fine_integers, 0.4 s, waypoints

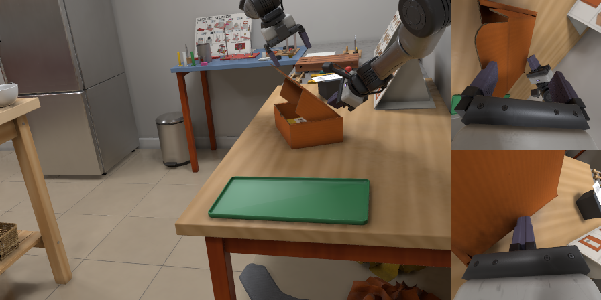R 63 13 94, -48 67 -57, 33 74 58, 0. L -49 65 247, 40 4 -91, 91 8 40, 94. Base. Camera -218 -1288 469, -4 94 -35, 99 0 -12
6299,1295,9354,-1878,-23515,-9380,0,-4872,6546,24676,19077,20885,4404,9400,0,0,0

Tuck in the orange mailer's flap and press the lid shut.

6221,1321,8071,-1772,-23512,-9352,0,-9894,6050,18659,18702,20327,5151,9400,3,2,0
